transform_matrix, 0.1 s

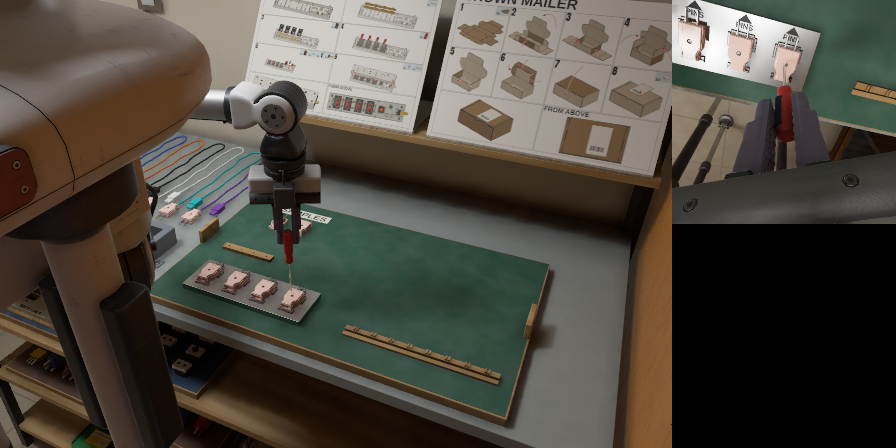R 561 -60 973, 0 0 -100, 46 -89 0, 15. Base. Camera -130 -481 1505, 76 37 -54, 43 -90 0
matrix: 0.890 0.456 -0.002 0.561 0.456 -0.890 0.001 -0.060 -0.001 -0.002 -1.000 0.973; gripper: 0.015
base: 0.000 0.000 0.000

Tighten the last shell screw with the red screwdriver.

matrix: 0.627 0.779 -0.002 0.562 0.779 -0.627 0.000 -0.058 -0.001 -0.002 -1.000 0.973; gripper: 0.005
